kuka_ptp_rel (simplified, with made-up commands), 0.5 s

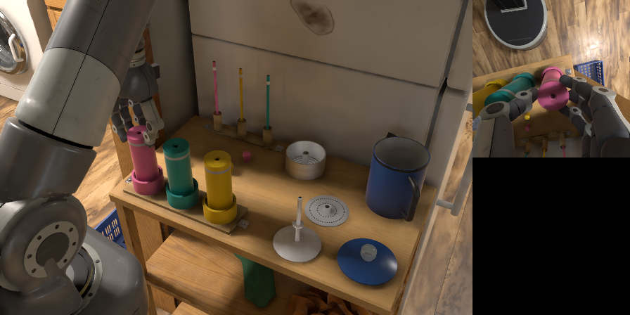R joints 1 43 45 104 -50 61 -37, 491 296 174, -8 -1 -100, 16 99 -2, 52, tips 0 -35 175, 30 23 178, 0 40 178, -30 25 176. Torso joints 851. Base. Camera -95 -447 823, 61 48 -62, 60 -80 -3

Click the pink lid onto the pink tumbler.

PTP_REL {A1 0.15, A2 -0.50, A3 0.25, A4 -0.12, A5 0.29, A6 0.60, A7 -0.48}
GRIP(37.3)
SET_middle({middle_x 0.0, middle_y -1.6, middle_z -0.3})
SET_ring({ring_x 0.0, ring_y -0.4, ring_z -1.1})
